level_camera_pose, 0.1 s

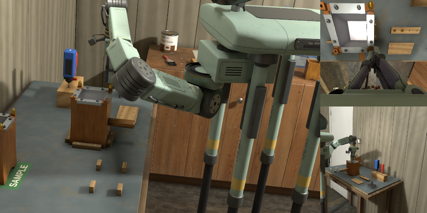R -110 589 1584, 0 100 0, 4 0 100, 0. Base. Camera 816, 4 39 92, 99 -10 0
R473647646500600500504500600000 B500500500

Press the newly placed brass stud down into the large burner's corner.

R473649646500600500504500600000
